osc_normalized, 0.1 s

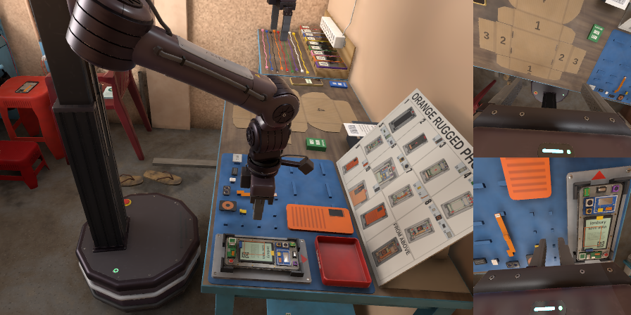R 363 -485 56, 0 0 -100, -19 -98 0, 21. L 511 17 315, 0 0 -100, 0 -100 0, 110. Base. Camera 199 -1003 607, 16 78 -60, 99 -16 6

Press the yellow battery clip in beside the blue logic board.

[-0.035, 0.065, -0.035, 0.000, 0.000, 0.000, 0.62, 0.000, 0.000, 0.000, 0.000, 0.000, 0.000, -1.00, 0.000, 0.000, 0.000]
